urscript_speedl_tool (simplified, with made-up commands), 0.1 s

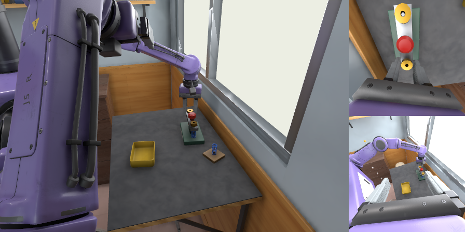R -103 81 449, 6 45 89, 100 -7 -3, 94. L 64 457 852, 0 100 0, -99 0 16, 35. Base. Camera 558, -1 50 87, 100 2 0

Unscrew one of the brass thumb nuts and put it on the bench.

right: speedl(in_tool([0.000, 0.000, 0.000, 0.00, 0.00, 0.00]), a=5)
right: rq_move(0)
left: speedl(in_tool([0.001, 0.004, -0.002, 0.00, 0.00, 1.97]), a=5)
left: rq_move(158)
set_base([0.000, 0.000, 0.00])
